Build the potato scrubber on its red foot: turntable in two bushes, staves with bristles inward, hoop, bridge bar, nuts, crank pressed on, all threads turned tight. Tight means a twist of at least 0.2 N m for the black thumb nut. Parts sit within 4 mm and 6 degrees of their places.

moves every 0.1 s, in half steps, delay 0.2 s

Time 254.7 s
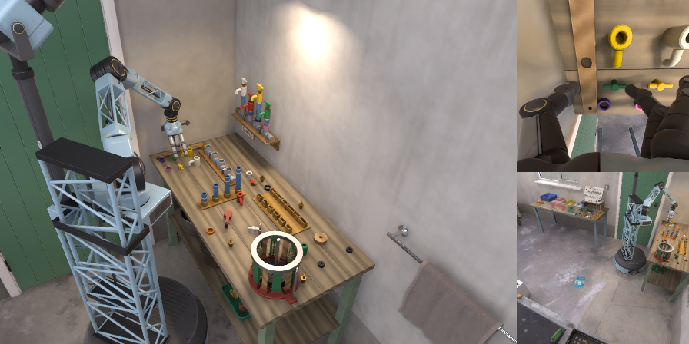C537 R389807715500600500546500411082t500446676i530624657m500551678r470624657e343665637

hold
R501502502500502500500
R506508513499514498500t500504500m500497500
R509516525497526499500t500507499i500498502m500489499r500498502
R511524536497536499500t500501500i500501500m500499500r500501500
R512526537497538499500t500502500m500497500
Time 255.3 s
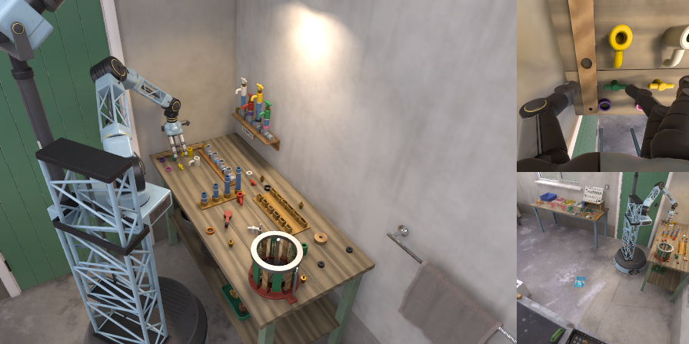C537 R390807715500600500543500410081t500446676i530624657m500551678r470624657e343666637

R511530524500526500500t500499500m500503500
R505534511500512500500
R501534502
R499530503
R500518500
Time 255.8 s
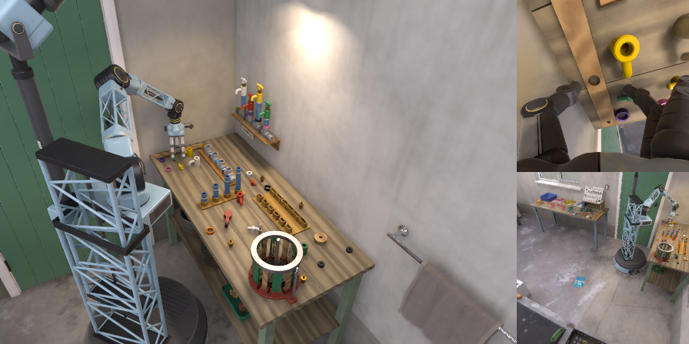C537 R392814722500600498520498402074t500449676i530623658m500547678r470625656e343677643

R502506499
hold
hold
hold
R503500493
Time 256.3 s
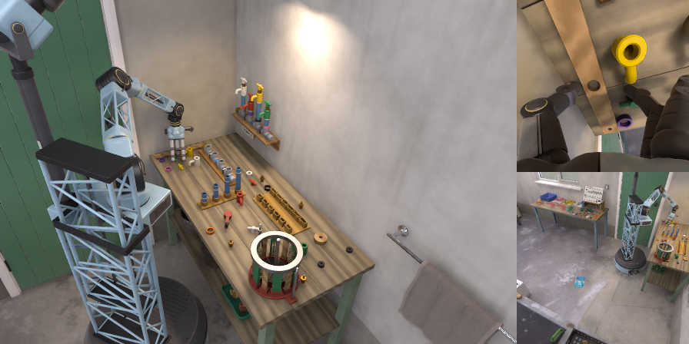C537 R392818722501600498520498402075t500449676i530623658m500548678r470625656e344680644

R507500488t500501500e497498499
R510500486e496496498
R510500486
R507500486
R506500487
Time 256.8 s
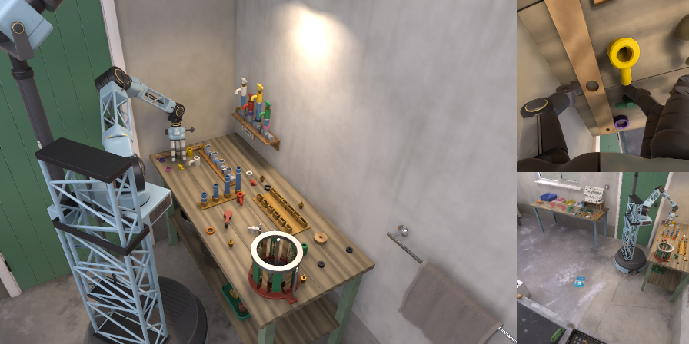C537 R393818720501600498521498402075t500449676i530623658m500548678r470625656e343679644

R498498494499494503500
R490498499499486506500t500501500m500498500
R485498503497480509500t500501500m500495494
R482498505497478509500m500491489
R483498506495480508500m500490485
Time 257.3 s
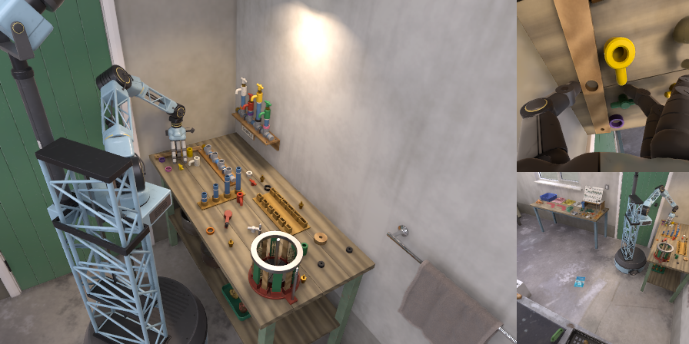C537 R393818719498600498527498404075t500449676i530623658m500547678r470625656e345677643

R484496505497482507500t500503500i500501499m500495497r500499501
R489498502498488504500t500515498i500499501m500488500r500496504
Rt500503499i500502498m500499497r500499500
Rt500503494m500499493
Rt500502489m500503493r500502498
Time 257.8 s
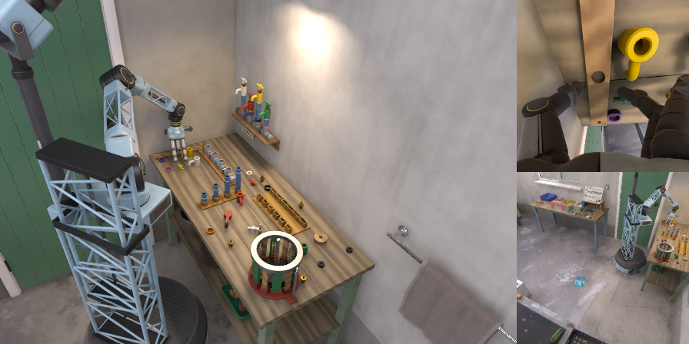C537 R389818720493600494540497409054t500455675i530622659m500533668r470624658e348677644

Rt500507485i500502498
Rt500511491i500501499m500494498r500504496
Rt500512498i500498501m500482493r500500499
Rt500497501i500503497m500501500r500504496
Rt500497497
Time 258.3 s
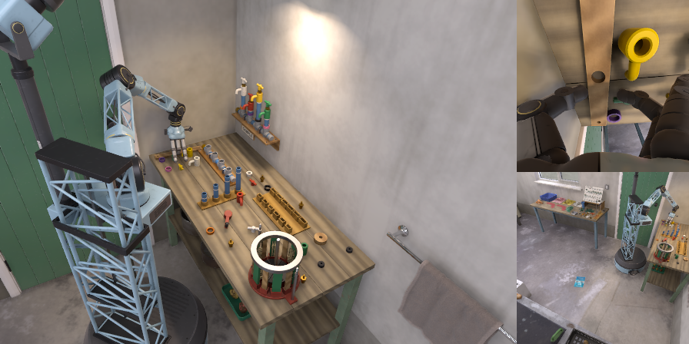C537 R389818720493600494540497409043t500465661i530622660m500531660r470620661e349677644

R500500500501500502500t500493500i500505496m500514508r500503497
R500502500504500502500t500495502i500505496m500509507r500503497
R500506500i500505496
R500512500i500502498r500504497
R500516500t500499501
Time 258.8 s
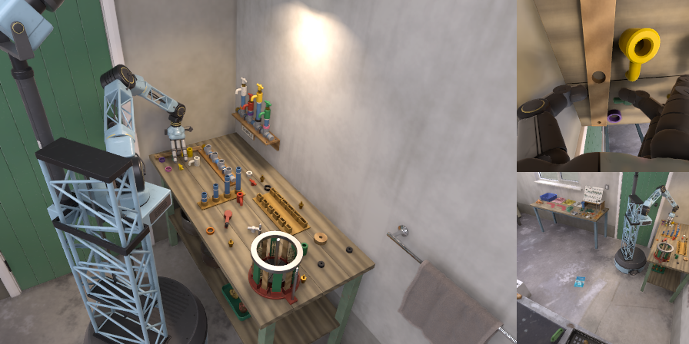C537 R389818720492600496540499408053t500461662i530623659m500537665r470617664e349677644

R500518500
R500512500t500502497m500499500r500506495
R500508500t500506496i500498501m500494499r500504497
R500506500t500502497i500500499m500499498r500504496
R499506498t500502497i500501499m500496495
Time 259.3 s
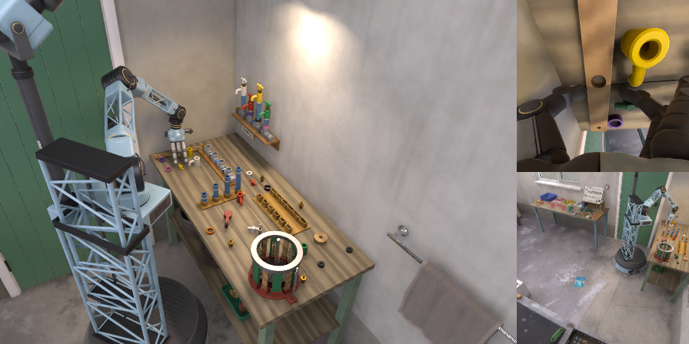C537 R389822720492600496540499408054t500461663i530624657m500538666r470622660e350679645

R499506498t500504500i500499501m500492498r500499501
Rt500512498i500497503m500480494r500493506
R502502499t500519495i500493506m500472490
Rt500498500i500502498m500506498r500503498
Rt500498498i500504497m500512500
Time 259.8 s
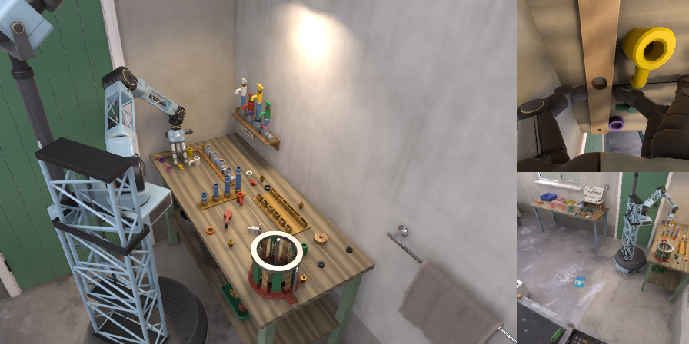C537 R388823720492600496540499408034t500466660i530622659m500523661r470620661e350679646

R502500496t500498497m500514500
Rm500507500
Rt500501497m500501500
R502504499
R502508499t500502498
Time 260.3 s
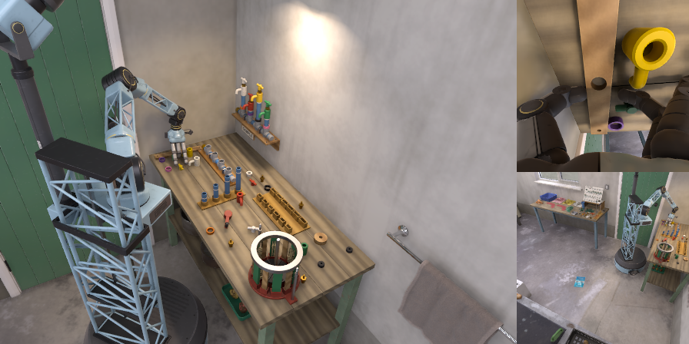C537 R389823720492600496540499408049t500463658i530625657m500535660r470624657e350679646

R500512500m500499500
R500500500t500503499
Rt500503500m500499501
hold
Rt500503500m500499501
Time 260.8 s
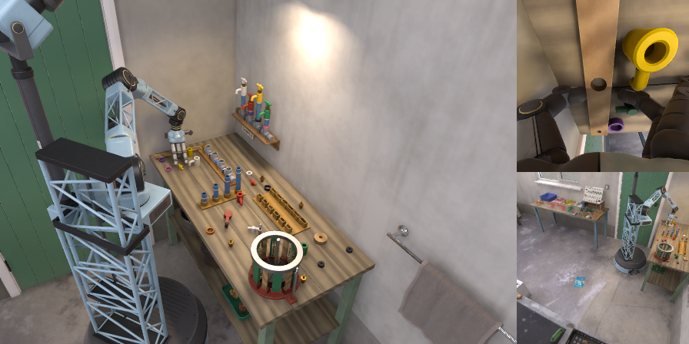C537 R389824720493600495540499408047t500463657i530625657m500534660r470625657e350680646

hold
Rt500504500
hold
Rt500502501
R501500497t500500501m500496500
Rt500499501m500495500
Rm500495500
Rm500495500
Rm500495500
